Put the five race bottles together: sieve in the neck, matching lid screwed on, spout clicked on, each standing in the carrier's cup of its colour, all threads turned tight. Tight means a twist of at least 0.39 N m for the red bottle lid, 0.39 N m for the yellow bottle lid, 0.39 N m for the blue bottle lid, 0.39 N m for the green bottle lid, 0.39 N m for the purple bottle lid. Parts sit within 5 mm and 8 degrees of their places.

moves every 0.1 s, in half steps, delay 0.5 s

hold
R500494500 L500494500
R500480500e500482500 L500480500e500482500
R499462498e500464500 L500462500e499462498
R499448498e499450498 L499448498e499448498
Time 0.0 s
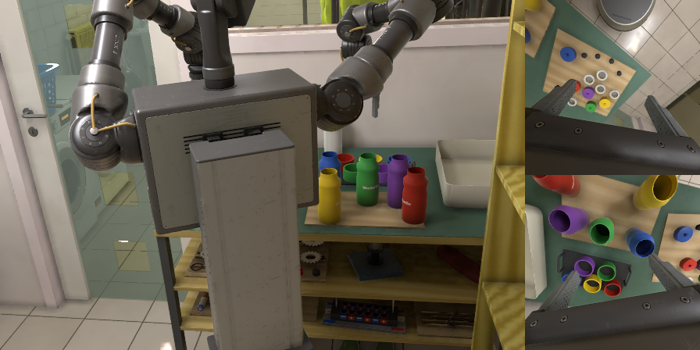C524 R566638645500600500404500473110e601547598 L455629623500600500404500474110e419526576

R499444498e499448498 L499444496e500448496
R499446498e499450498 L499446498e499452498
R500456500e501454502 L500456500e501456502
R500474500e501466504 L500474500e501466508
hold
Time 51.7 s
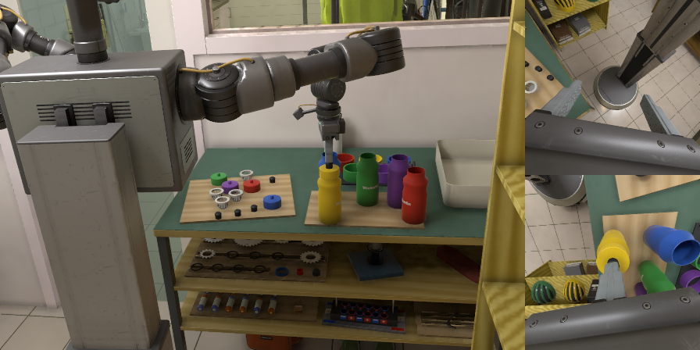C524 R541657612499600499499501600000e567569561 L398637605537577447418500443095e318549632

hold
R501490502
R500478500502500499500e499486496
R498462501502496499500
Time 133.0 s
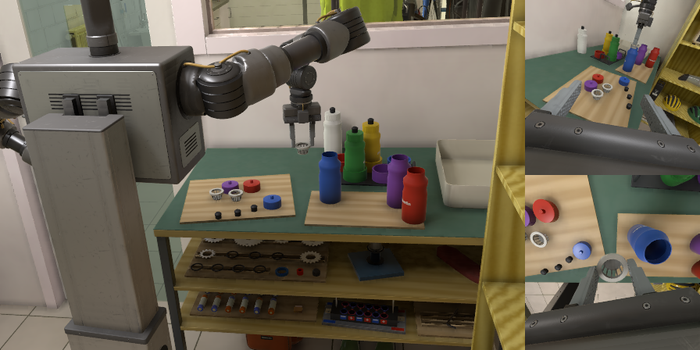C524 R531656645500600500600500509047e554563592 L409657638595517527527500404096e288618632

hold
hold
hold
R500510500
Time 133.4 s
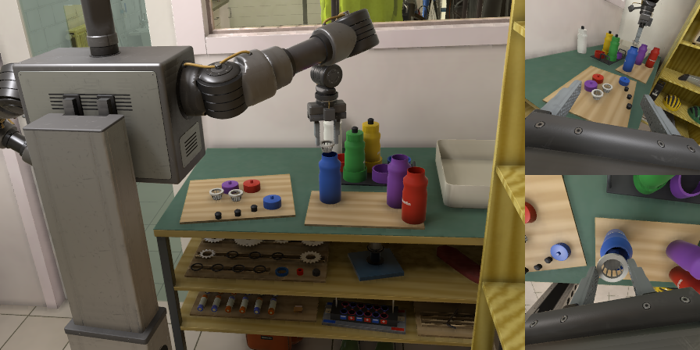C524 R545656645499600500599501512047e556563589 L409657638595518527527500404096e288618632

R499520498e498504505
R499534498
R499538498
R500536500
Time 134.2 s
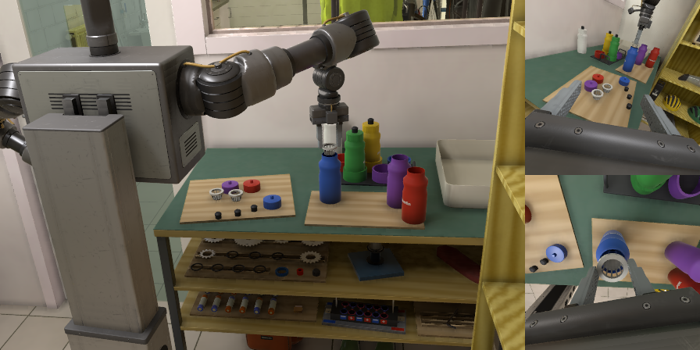C524 R545661645500600500599500512047e556566590 L409657638595517527527500404096e288618632

hold
hold
hold
R500498500
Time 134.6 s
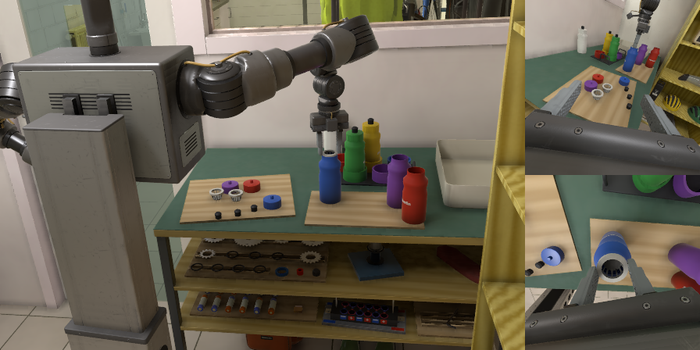C524 R545665645500600501599500512047e556567591 L409657638595517527527500404096e288618632

hold
hold
hold
R500488500
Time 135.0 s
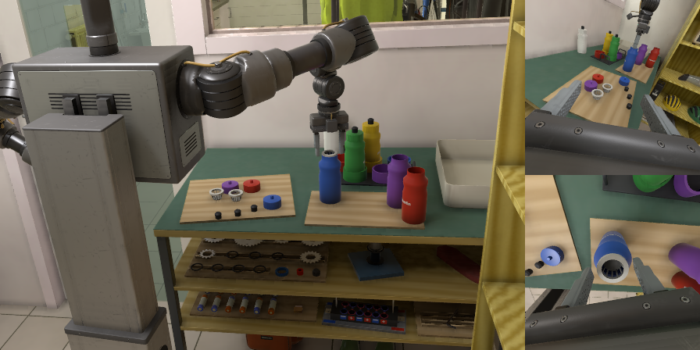C524 R545665645500600500599500512064e555568591 L409657639595518527527500404096e288618632

R497474499499496498500
R480462497499484498500
R459460495500470500511
R430472491500448500500
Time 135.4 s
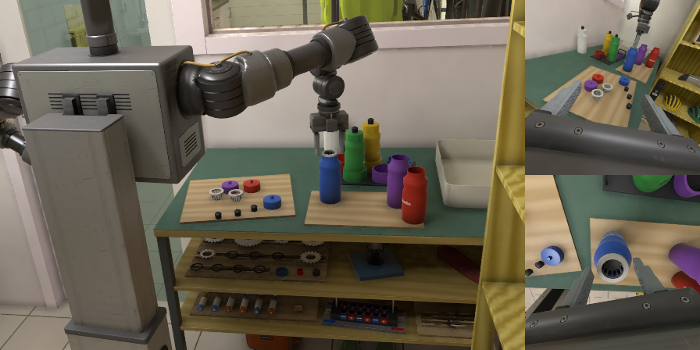C524 R545665645500600500599500512064e555568591 L409657638595517527527500404096e288618632

R408490491500432500500
R394518488498420501500
R392538489498420501500e463504549
R397560489498422501500
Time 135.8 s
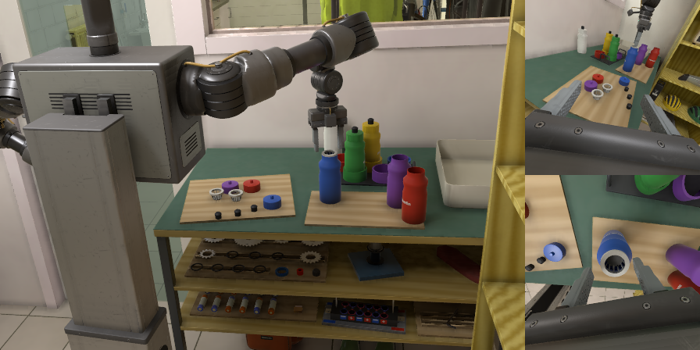C524 R542659644500600500598500521064e555564591 L409657638595517527527500404096e288618632

R401574489500426500500
R409586488501430502500e459560555
R416594490501436502500e460576550
R432594492499448503500e465578542
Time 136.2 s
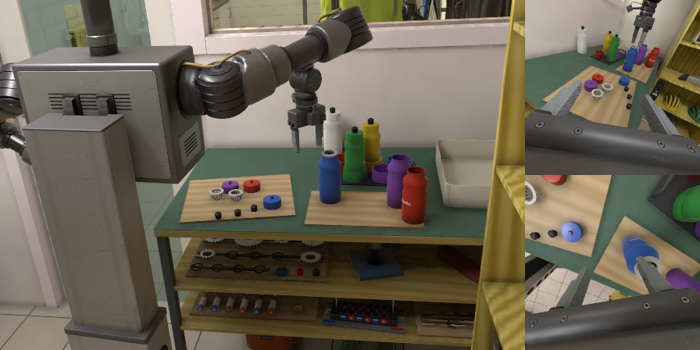C524 R523661643501600500576500564075e551562597 L409657638595517527527500404096e288618632

R450586494500462500500
R471566497500478500500
R486546497500490500500
R497522499
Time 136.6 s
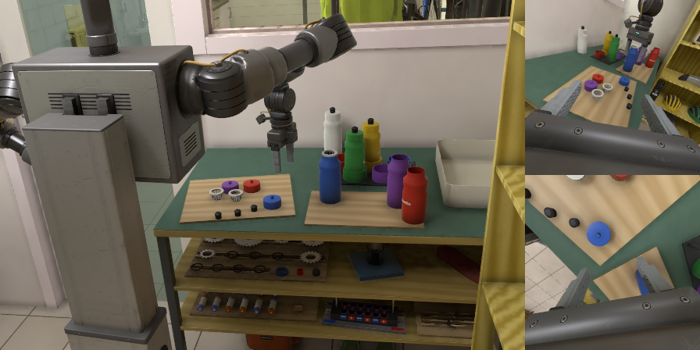C524 R505676641501600500538500592075e542572608 L409657638595517527527500404096e288617632

hold
hold
hold
hold
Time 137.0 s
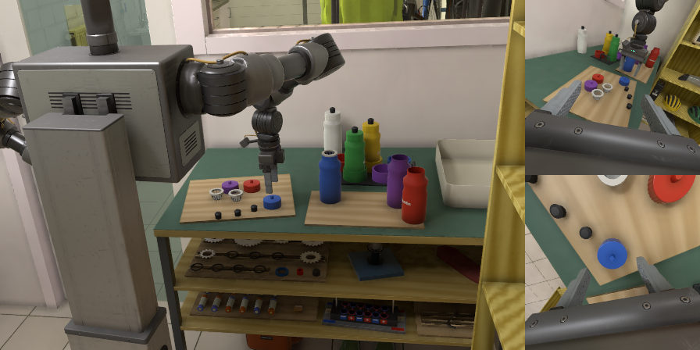C524 R498690640501600499521501598075e537583613 L409657639595517527527500404096e288618632

R498512501503498501500
R496528501
R498546501
R498554501e498558494
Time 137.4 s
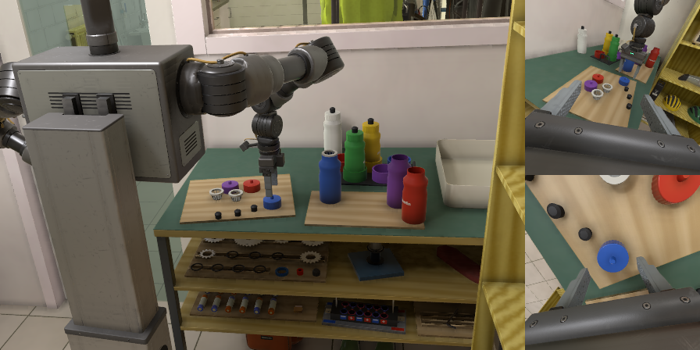C524 R498691640500600499521501598075e537584613 L409657638595517527527500404096e288618632

R500548500
R502536499500502500460
R501518502502500499460
R500510500502500499460
hold
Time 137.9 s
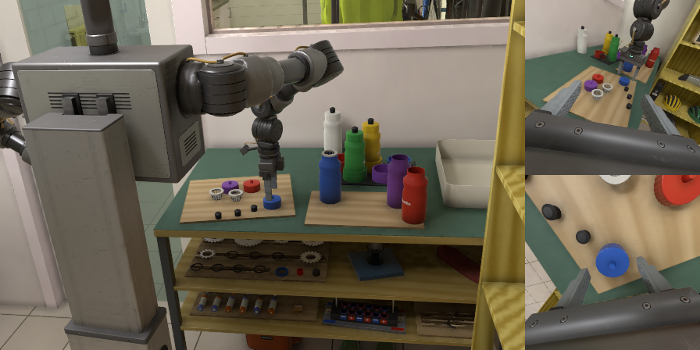C524 R498697640500600500520500598075e536590613 L409657638595517527527500404096e288618632

R499502498500500500460
R499500498500500500490
R499500498498500501490
R500500500500500500490
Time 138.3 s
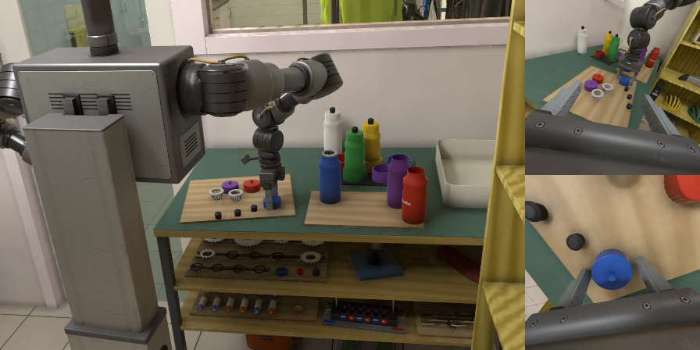C524 R498703640500600501520499598068e536595612 L409657638595517527527500404096e288618632

hold
hold
hold
R502486499498500501500
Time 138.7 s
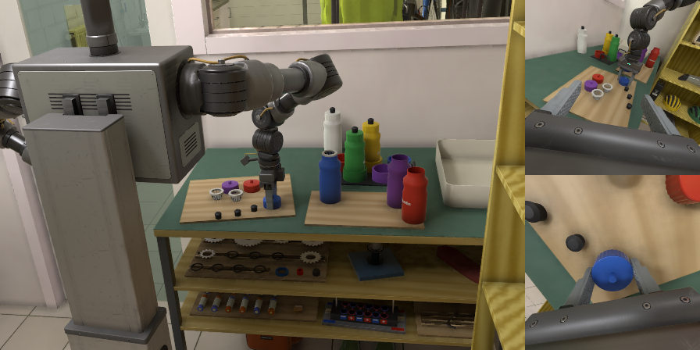C524 R497704640500600501520499598056e536595612 L409657638595517527527500404096e288618632

R502468499
R509434501498498501500
R520406501498496501500
R543382505500492500500
R565378507500486500500
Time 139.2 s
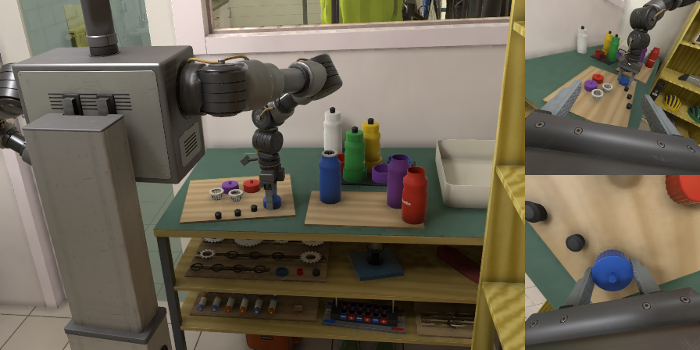C524 R497704640500600501520499598056e536595612 L409657638595517527527500404096e288618632

R587384509500482500500
R603392511498478501500
R616410510498474501500e540434443
R623426512499472498500e534444446
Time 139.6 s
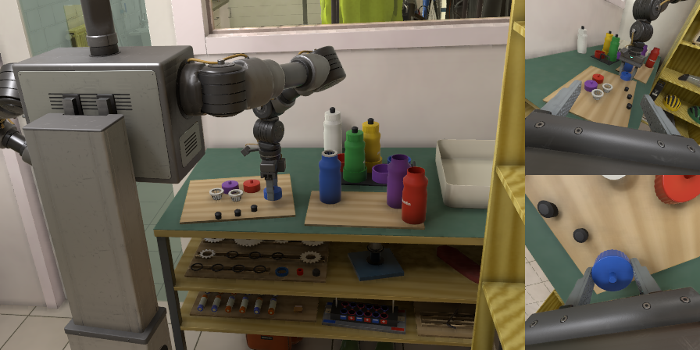C524 R500690641500600500518500598056e541583609 L409657639595517527527500404096e288618632

R623452512500474500500e527464455
R614476511500476500500
R587492509500482500500
R559500507499486498500
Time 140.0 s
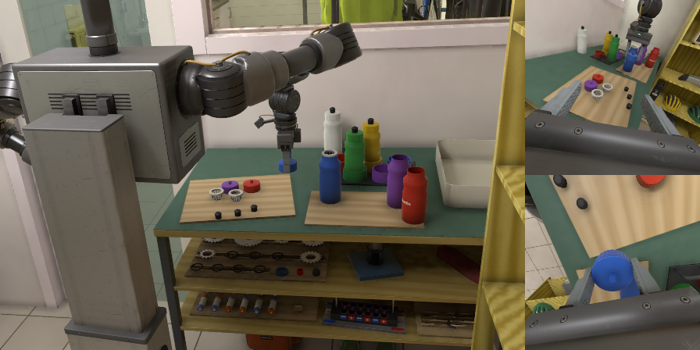C524 R517668642499600500506500600056e550568598 L409657638595517527527500404096e288618632

R527500504
hold
hold
R497500499
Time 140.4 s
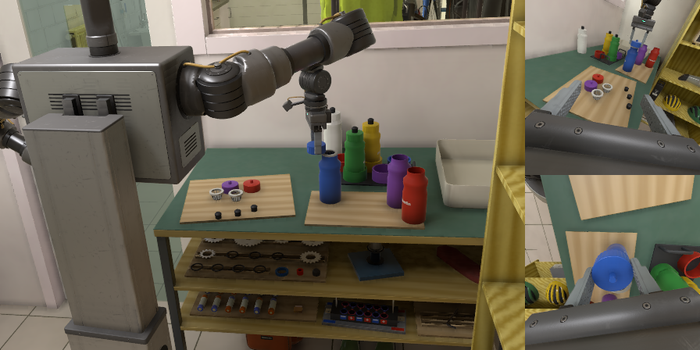C524 R540660644499600500489500599056e555563591 L409657638595517527527500404096e288618632

hold
hold
R500508500502500499500
R500518500
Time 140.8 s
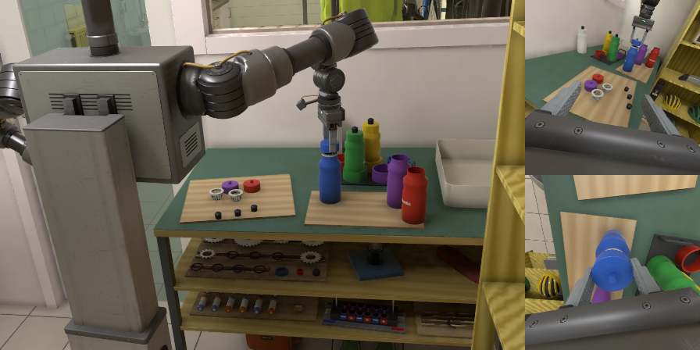C524 R545660645500600499484501599056e555563591 L409657639595517527527500404096e288618632

R500532500
R502542499
R502538499
R500530500501504502500
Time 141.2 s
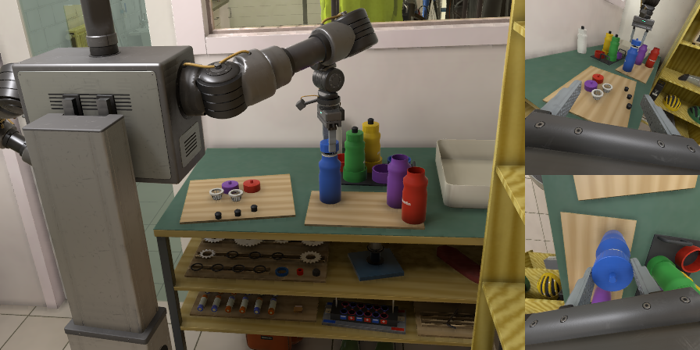C524 R545660645500600499484501599056e555564591 L409657638595517527527500404096e288618632

R500522500501524502500
R501522502501548502500
R501522502499580503500
R501522502499604503500
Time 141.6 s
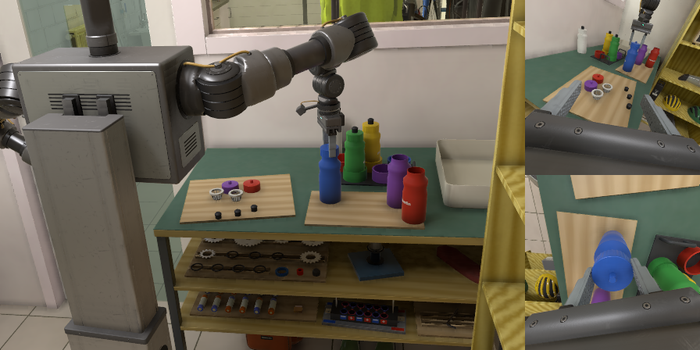C524 R545666645500600500484500599056e555567592 L409657638595517527527500404096e288618632

R501522502501618502500
R500522500501624502500
R501522502501624502500e505524496
R501522502501624504500
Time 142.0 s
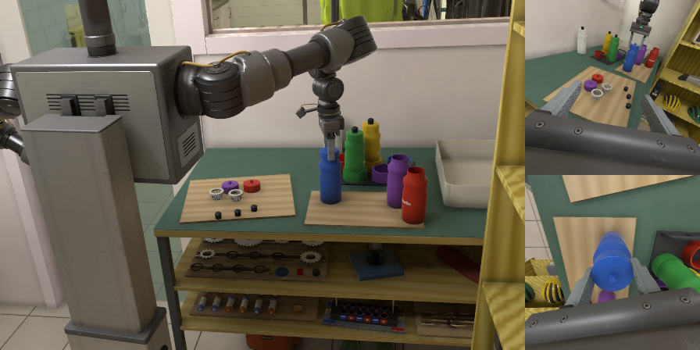C524 R545666644501600501505499600056e555569591 L408657638595517527527501404096e288618632

R501522502501622504500
R501522502501622504500
R501522502501624504500
R501522502501624504500e501512497 Le500500500
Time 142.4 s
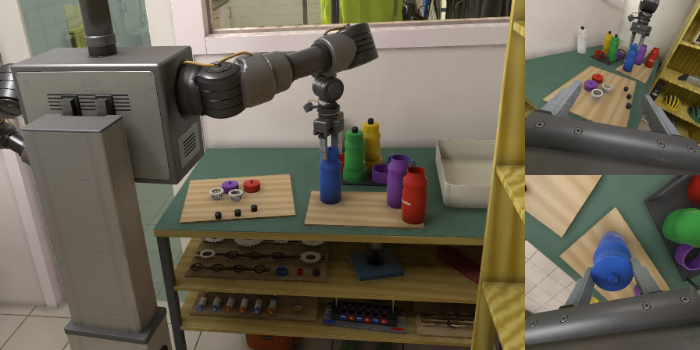C524 R545666644501600501572499569056e556573590 L408657638595517527527501404096e288618632

R501522502501622504500e503506497
R499522503501622502500e502510499
R499522503501624502500e503510497 Le501500502
R501522502501622504500e504514494
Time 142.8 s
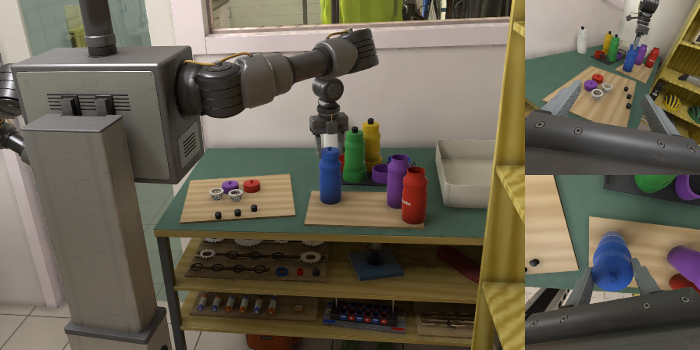C524 R545666644501600500600499496056e557576590 L408657638595517527527501404096e288618632

R501522502503624503500e505514491
R501522502501624502500e503512497
R501522502501622502500e506510498
R501522502503622501500e502508495
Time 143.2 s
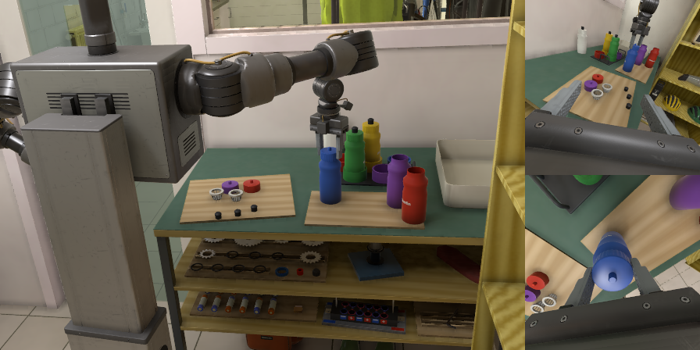C524 R545667644501600500567499425056e557576590 L408657638595517527527501404096e288618632

R501522502503624501500e504506494
R501522502501622502500e503516497
R501522502501622502500e501510497
R501522502501622502500e503510497
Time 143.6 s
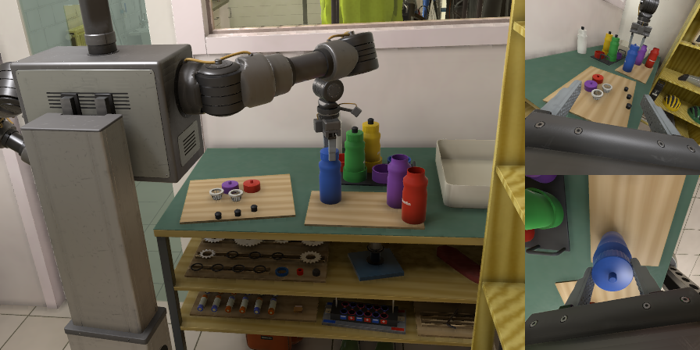C524 R545667644501600500492500400056e557576590 L409657638595517527527501404096e288618632

R501522502501622502500e503510497
R501522502501622502500e503508497
R501522502501622502500e503510497
R501522502501618502500
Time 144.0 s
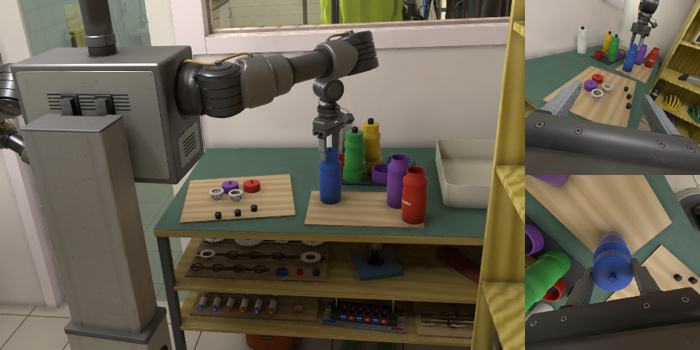C524 R545667644500600500423500436056e557577590 L408657638595517527527501404096e288618632

R501522502500594500500
R501522502501568502500
R501522502501544502500
R503520501501530502500
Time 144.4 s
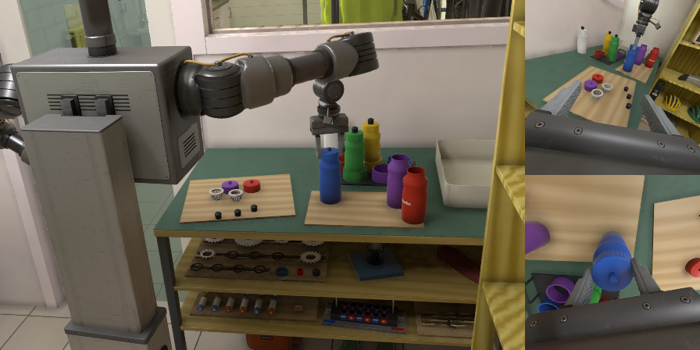C524 R545667644500600500401500511056e557576590 L408657638595517527527501404096e288618632

R501512502500516500500
R503506501500508500500
R501504502
hold
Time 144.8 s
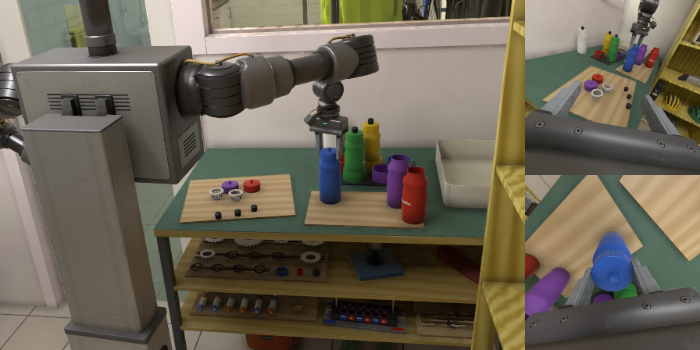C524 R545667644500600501422500563056e558578589 L408657638595517527527501404096e288618632

hold
R500500500500500500500
hold
hold
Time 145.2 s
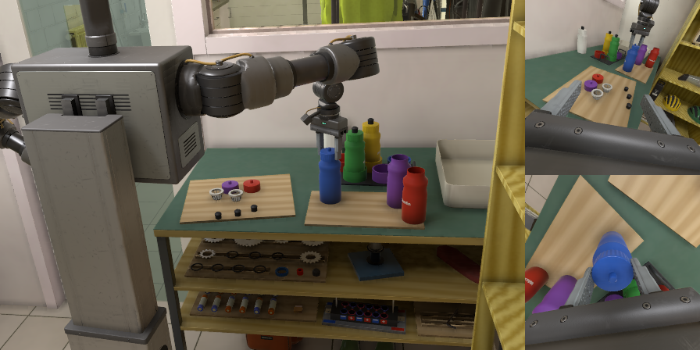C524 R545667644500600500429500571056e558579589 L409657638595517527527500404096e288618632

hold
R500500500500500500519
hold
hold
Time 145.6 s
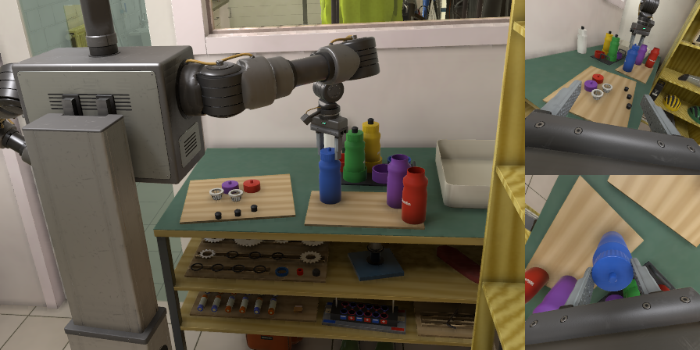C524 R545667644500600500429500571056e558579589 L409657638595517527527500404096e288618632

hold
hold
hold
hold
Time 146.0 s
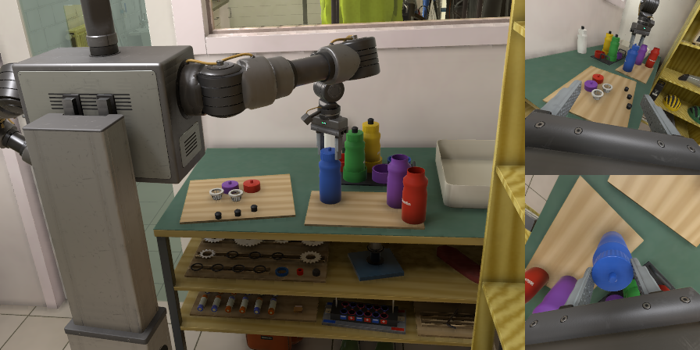C524 R545667645500600500429500571057e558579589 L409657638595517527527500404096e288618632

R500492500
R500482500e504482499
R498460501e501462497
R495442498500496500461e499442496
R476444494500482500500e497442497
R453458490500464500500e491446504
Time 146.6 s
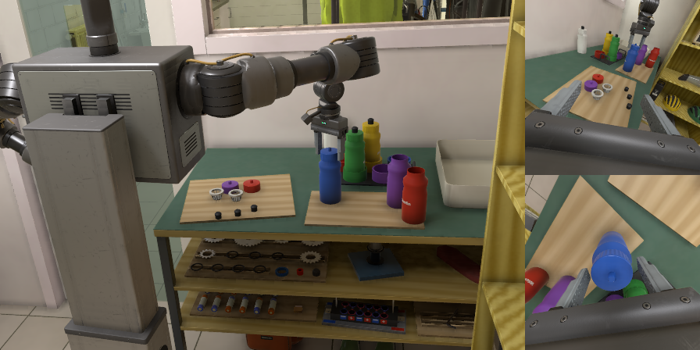C524 R545667644500600500429500571075e558578589 L409657638595517527527500404096e288618632

R423484485500444500500e487464511
R407504483500430500500e483482522
R396522481500420500500e476496533
R394534482500420500500
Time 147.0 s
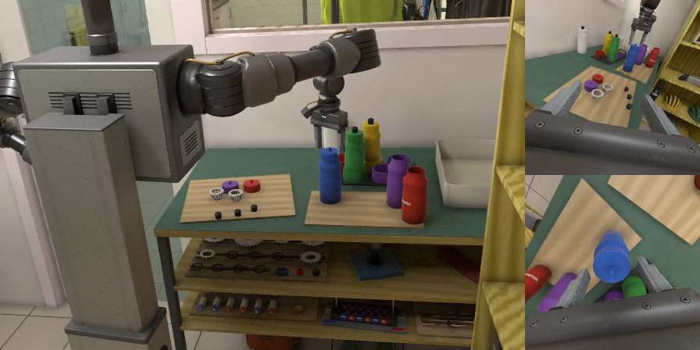C524 R544659644500600500428500570075e558570588 L409657638595518527527500404096e288618632

R395548479500420500500
R398556480500424500500
R403566482498426501500
R405572484498428501500
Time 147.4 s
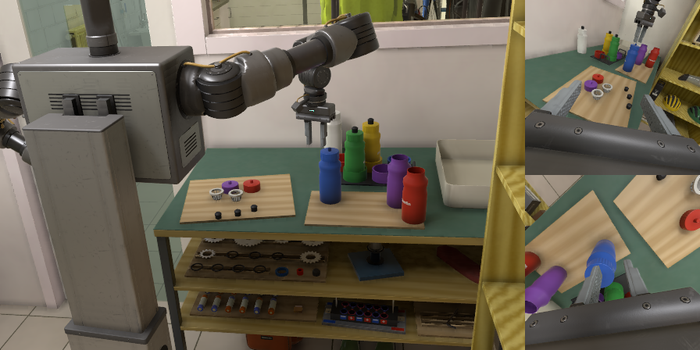C524 R530656642500600501407500538036e554565592 L409657638595517527527500404096e288618632

R410580484501430502500
R412584483501434502500
R421580484500442500500
R433570488500450500500
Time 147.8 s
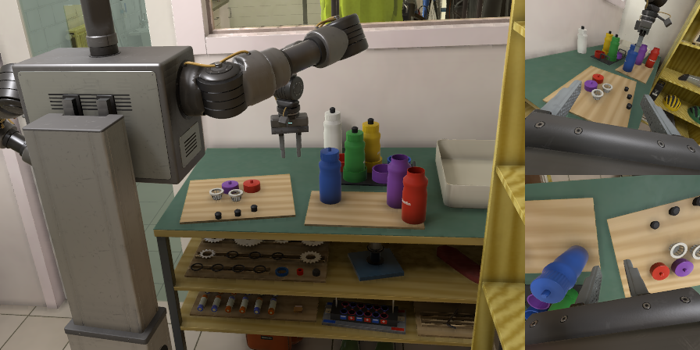C524 R510666638501600501401501486036e547570602 L409657638595517527527500404096e288618633

R451552491500462500500
R467536494501474502500
R483518496
hold
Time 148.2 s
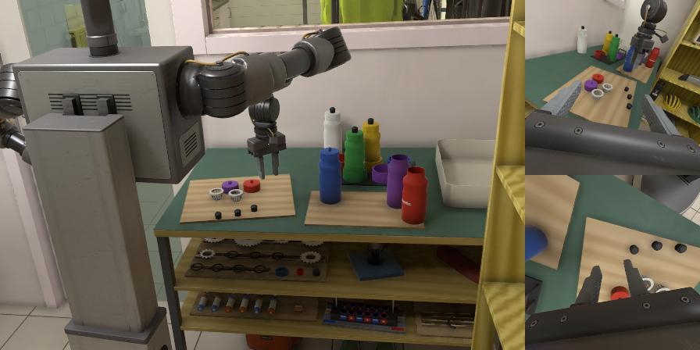C524 R492681635500600500418500443036e537581613 L409657638595518527527500404096e288618633

R500500500502500499500
hold
hold
R502512499498500501500
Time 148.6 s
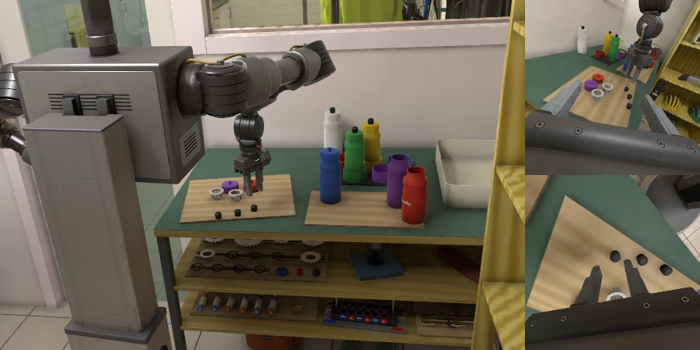C524 R483691634500600500433500426036e531588617 L409657639595517527527500404096e288618633

R502528499
R502550499497500499500
R502558499
R500552500
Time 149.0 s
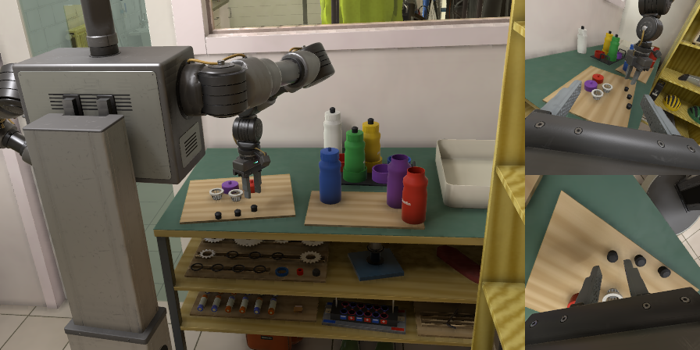C524 R483691634500600501434501425036e531588617 L409657638595517527527500404096e288618633

R500536500500500500464
R500520500
R500510500
hold
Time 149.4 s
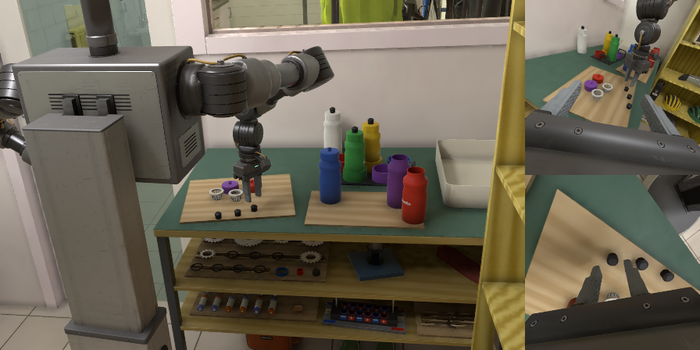C524 R483697634500600500434500425036e530594617 L409657638595517527527500404096e288618632

hold
hold
hold
hold
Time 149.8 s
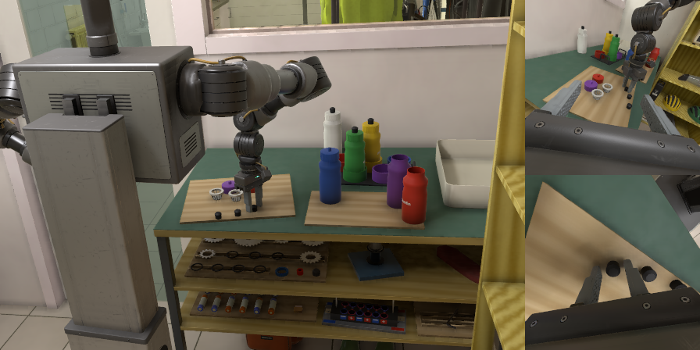C524 R483704634500600499434499425025e529598617 L409657638595517527527500404096e288618633

R500488500502500499500
R500472500502498499500e503474503
R507444502502486499500e510450503
R516424502500472500500e517430500
R529412503500446500500
R543412507500424500500
